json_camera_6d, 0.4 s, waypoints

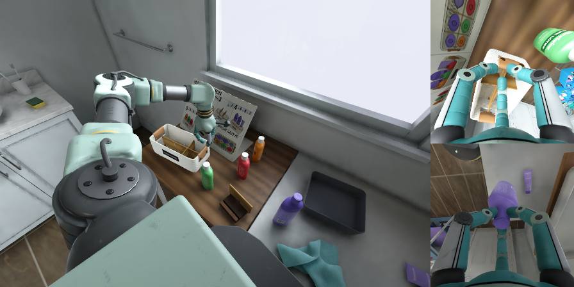R 542 200 141, 1 70 72, 96 -21 20, 20, tips 0 -18 146, 15 8 145, -17 9 146. L -39 -11 804, 1 70 71, 31 68 -67, 18, tips 0 17 147, 15 -8 147, -15 -9 146. Base. Head 49 46. Camera 723, 0 -69 -72
{"right": {"position": [0.542, 0.200, 0.141], "rotation": [-0.288, -0.687, 0.667, 0.958, -0.211, 0.196], "gripper": 0.020, "thumb": [0.000, -0.018, 0.146], "index": [0.015, 0.008, 0.145], "middle": [-0.017, 0.009, 0.146]}, "left": {"position": [-0.039, -0.011, 0.804], "rotation": [0.950, -0.229, 0.213, 0.313, 0.676, -0.667], "gripper": 0.018, "thumb": [0.000, 0.017, 0.147], "index": [0.015, -0.008, 0.147], "middle": [-0.015, -0.009, 0.146]}, "base": [0.000, 0.000, 0.000], "head": [0.857, 0.800]}

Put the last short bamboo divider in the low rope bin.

{"right": {"position": [0.541, 0.199, 0.139], "rotation": [-0.294, -0.687, 0.665, 0.956, -0.213, 0.203], "gripper": 0.006, "thumb": [-0.001, 0.005, 0.134], "index": [-0.015, -0.007, 0.123], "middle": [0.018, -0.010, 0.118]}, "left": {"position": [0.034, 0.046, 0.750], "rotation": [0.935, 0.252, -0.251, -0.355, 0.670, -0.652], "gripper": 0.018, "thumb": [0.000, 0.017, 0.146], "index": [0.015, -0.008, 0.147], "middle": [-0.014, -0.009, 0.146]}, "base": [0.001, 0.000, 0.000], "head": [0.857, 0.800]}
